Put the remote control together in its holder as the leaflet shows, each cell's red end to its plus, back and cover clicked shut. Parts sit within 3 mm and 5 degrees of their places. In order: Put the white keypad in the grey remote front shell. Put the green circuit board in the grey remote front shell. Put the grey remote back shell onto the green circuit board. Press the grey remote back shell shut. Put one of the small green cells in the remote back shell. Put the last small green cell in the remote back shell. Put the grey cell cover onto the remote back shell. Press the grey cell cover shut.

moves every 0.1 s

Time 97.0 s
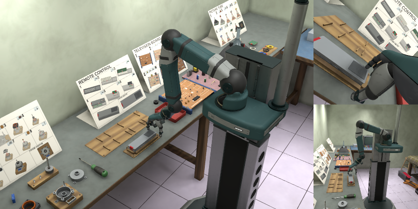C535 R496831663495600493425501567049t515503624i515591626m506543574e516691655

R501500500500500500500
hold
hold
R500494497
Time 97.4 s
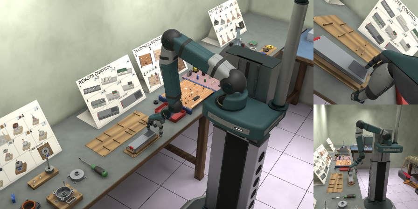C535 R497831663495600493425501567049t515503624i515591626m506543574e516691655

R500488493500498500500
R502490485500497500500
R504495479500496500500
R503499484500497500500
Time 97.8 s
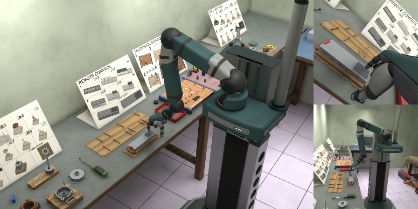C535 R498827656495600493422501563049t515503624i515591626m506543574e515687651

R501500493
hold
hold
hold
hold
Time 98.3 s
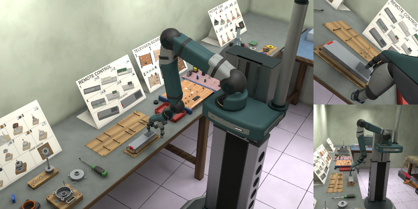C535 R498827656495600493422501563049t515503624i515591626m506543574e515688651

R501508499
R501515499
R500516499
R500512500
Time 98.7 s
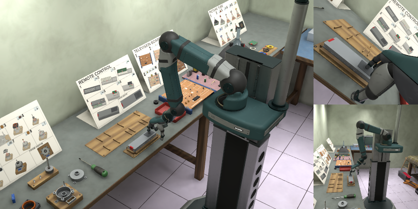C535 R498831655494600494422499563049t515503624i515590626m506543574e513692651

R501512499
R500514499
hold
Ri501500500
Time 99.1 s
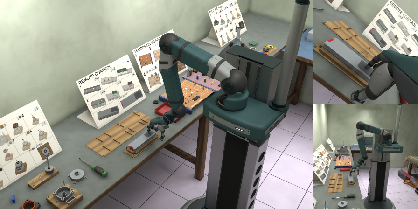C535 R498832655491600496422496563049t515503624i515590625m506543574e513694652

R500513500497500495500
hold
R500511499t500502499i500497497
R500504499t501508493i500487483
R499496500t501512484
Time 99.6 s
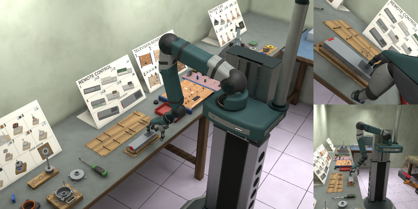C535 R498832656492600495422497563043t515507623i515586620m506543574e513694652

R495491504498500497500t501510484i501490488
R491490507t499502492
R487495511500501501500t499500497i500500499
R485499513501501502500t500503499i501497499m500500499
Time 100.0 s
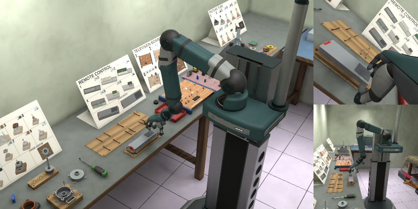C535 R495829658494600494422499563030t515515609i516576608m506543574e514690651

R485502512t501502498i500501500m500500501
R487504510501500501500t500502500i500497500m500500499
R493510506t500500499i499501501m500500501
R497514503i500501500
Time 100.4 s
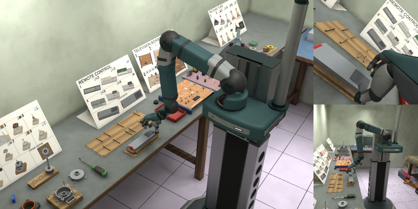C535 R489831662492600495423497563026t516517607i516575608m506544574e514692652

R499514501
R500511500
R501506500
hold
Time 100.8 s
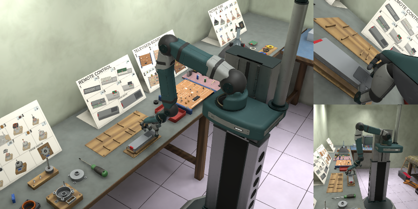C535 R489836663492600495423497563027t516518606i516576607m506543574e513696653

hold
hold
R500502500500500501500t500505500i500495500
hold
Ri500495500
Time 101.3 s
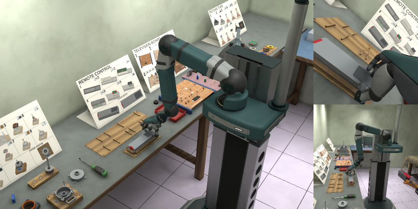C535 R489836663492600496423497564022t516520606i517572607m506543574e513697653

R499501500500500500500i501495500
Ri501495500
Rt500501500i500500501
Rt500499500i500499499m500500499
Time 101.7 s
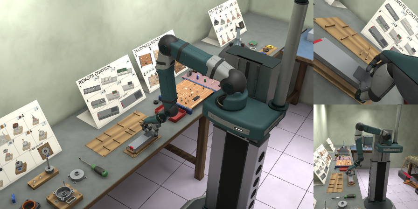C535 R489836663492600495423497564019t516522606i517569608m506543574e513697653

Rt500502499i500497498m500500497
Rt501506499i501492497
Rt501507499i501492498m500500497
Rm500500497
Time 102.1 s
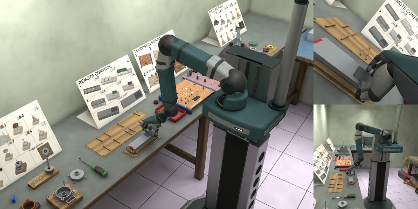C535 R489836663492600495423497564018t516523606i517569608m506544571e513697653

Rm500500497
R500500500i502491496m500500497
R500497500m500500497
R500496500
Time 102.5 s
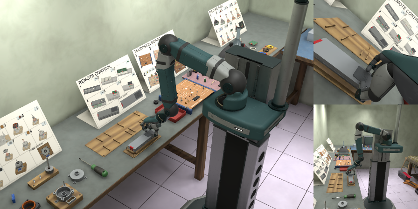C535 R489835663492600495423497564018t517523607i517569608m506544567e513696653

Rm500500497
hold
hold
Rm500501498
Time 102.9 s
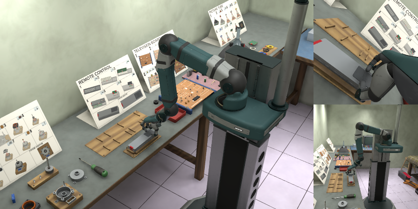C535 R489835663492600495423497564019t517523607i518569608m506544564e513696653

hold
R500501500
R500502500
R500503500
hold
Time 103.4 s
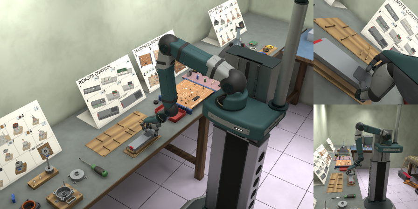C535 R489836663492600495423497564019t517523607i517569608m506545563e513696653

hold
hold
Rt500505498i501494497
Rt500502499i500498499
R500500500t500499500i500501500
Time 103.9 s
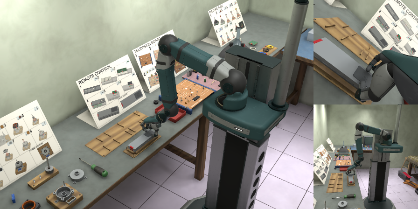C535 R489836663492600495423497564019t517523607i517570608m506545563e513696653

Rt500496500i500503500
Rt499494501i500505500
Rt499495500i499507500m500499505
Rm500500506
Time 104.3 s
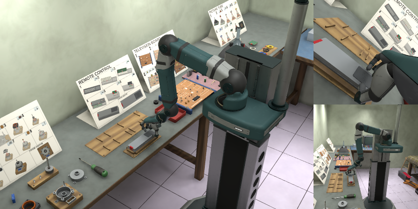C535 R489836663492600496423497564027t516518607i517576608m506544566e513696653

Ri499502499m500500506
Rm500500506
Rm500499505
R500498500
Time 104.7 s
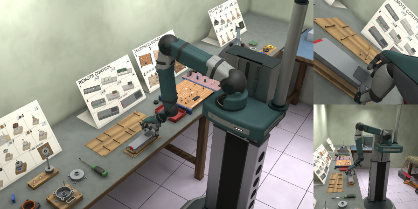C535 R489835663492600495423497564028t516517607i516576607m506543573e513696653

R500490500
R499479500m500500501
R497467502
R494459505
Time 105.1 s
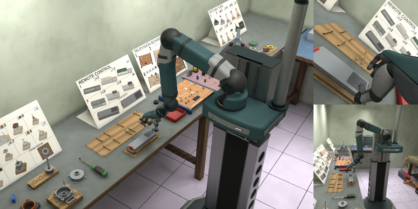C535 R488825663492600496423496564028t516517607i516576607m506543574e515688652

R491459507
R491465507
R494479505
hold
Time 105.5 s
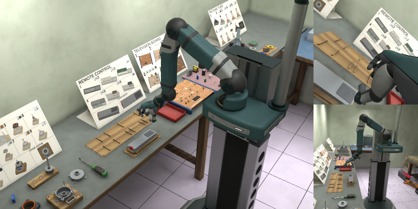C535 R486813666492600496423496564028t516517607i516576607m506543574e521674648

hold
hold
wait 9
R500499500
hold
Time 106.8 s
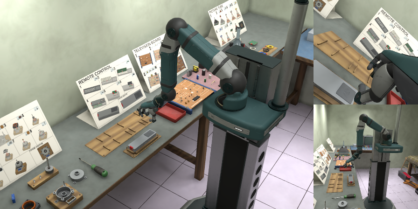C535 R485813666492600496423497564028t516517607i516576607m506543574e521674648

hold
hold
hold
hold
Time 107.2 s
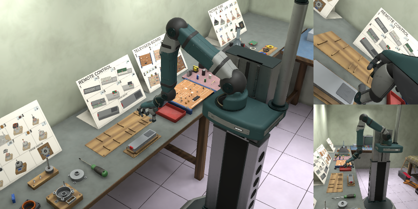C535 R485813666492600496423497564028t516517607i516576607m506543574e521674648

done
